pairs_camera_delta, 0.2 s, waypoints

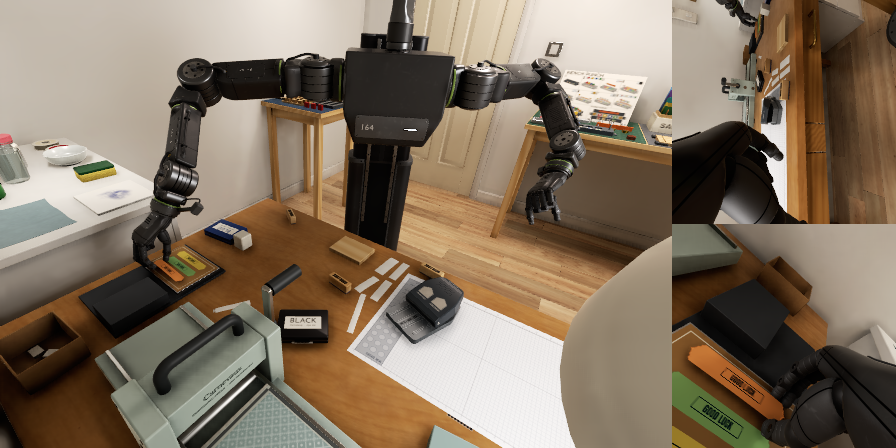R -424 87 761, -4 85 53, -64 39 -67, 19, tips 13 23 105, 20 54 105, 6 55 105, -8 34 54, -18 33 49. L 532 -14 816, 13 99 -3, 96 -11 26, 48, tips 13 2 105, 12 -81 105, 5 -37 63, -8 -34 55, -18 -33 50. Base. Camera 520, 4 -85 -53

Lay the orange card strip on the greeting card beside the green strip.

R: position x=+0 y=+0 z=+0 grip=+1 thumb thumb_x=+0 thumb_y=-1 thumb_z=+0 index index_x=+0 index_y=+2 index_z=+1 middle middle_x=+0 middle_y=+1 middle_z=+0 ring ring_x=+0 ring_y=+1 ring_z=+0 little little_x=+0 little_y=+0 little_z=+0 | L: position x=+0 y=+0 z=+0 grip=-1 thumb thumb_x=+0 thumb_y=+0 thumb_z=+0 index index_x=+0 index_y=+1 index_z=+0 middle middle_x=+0 middle_y=+0 middle_z=+0 ring ring_x=+0 ring_y=+0 ring_z=+0 little little_x=+0 little_y=+0 little_z=+0 | base forward=+0 left=+0 turn_left=+0.0
